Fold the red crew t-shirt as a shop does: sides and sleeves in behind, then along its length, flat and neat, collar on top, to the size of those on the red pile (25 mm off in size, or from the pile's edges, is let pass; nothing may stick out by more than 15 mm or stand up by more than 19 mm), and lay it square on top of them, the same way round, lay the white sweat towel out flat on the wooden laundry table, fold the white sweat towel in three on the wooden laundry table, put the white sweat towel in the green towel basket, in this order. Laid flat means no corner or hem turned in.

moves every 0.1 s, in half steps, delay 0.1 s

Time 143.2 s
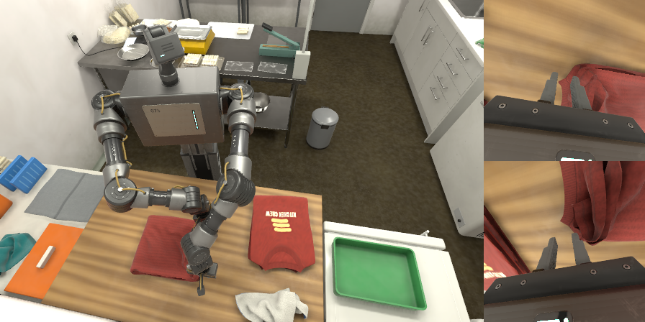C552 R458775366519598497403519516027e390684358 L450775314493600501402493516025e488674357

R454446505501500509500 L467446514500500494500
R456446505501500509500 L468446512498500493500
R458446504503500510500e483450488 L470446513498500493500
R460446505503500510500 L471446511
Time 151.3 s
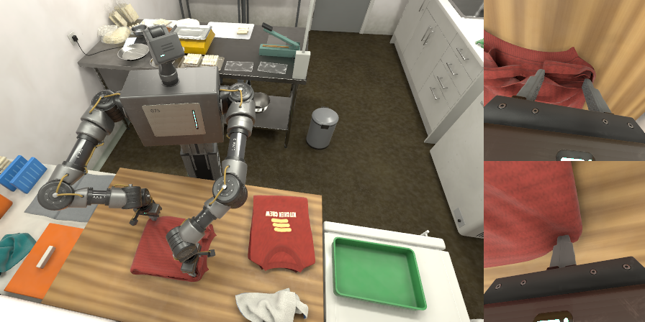C552 R382784381500600500401500516000e333685359 L441779324500600500483500401070e483683359

L518514496
L510514497
L504512499
L502510501
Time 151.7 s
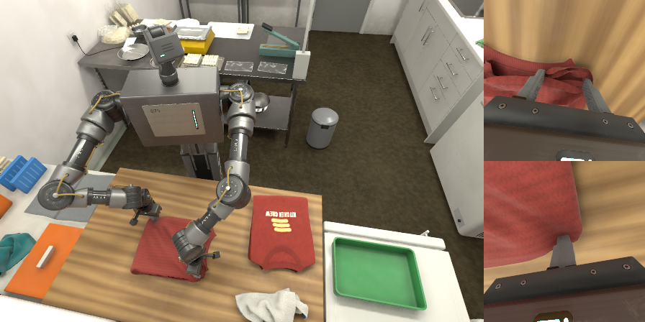C552 R382784381500600500401500516000e333685358 L445782324500600500484500401070e486685359

L503506499
L503504499
hold
hold
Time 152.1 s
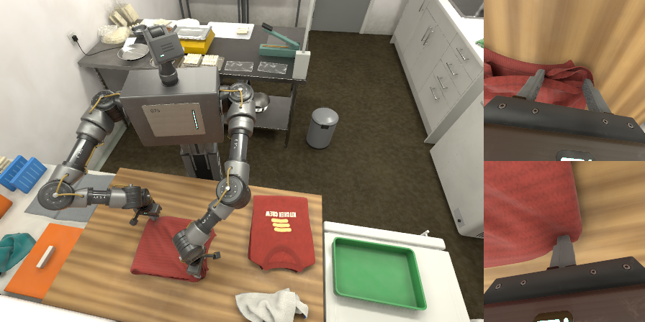C552 R382784381500600500401500516000e333685358 L445783324500600500483500401070e486686359

R498506499
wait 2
L500504500
L500506500
L500508500
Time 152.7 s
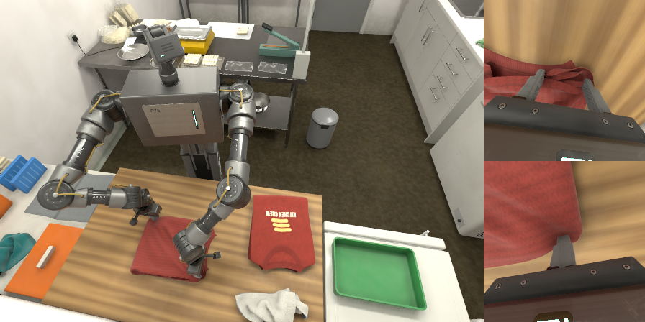C552 R382784381500600500401500516000e333685359 L445783324500600500483500401070e486686359

L501508498
L500508500
L500508500
L502510501
